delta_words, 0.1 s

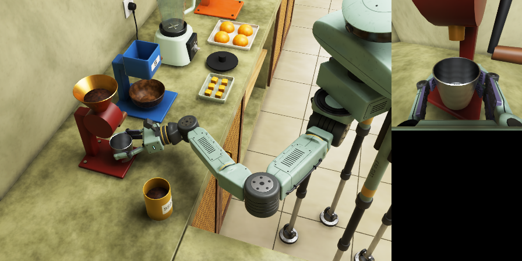R -280 1015 920, -97 22 -10, -10 1 99, 70. Camera 1076, -2 72 70, 100 2 0

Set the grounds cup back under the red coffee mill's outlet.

R left 21 down 1 near 2 tipaway 0 close 5
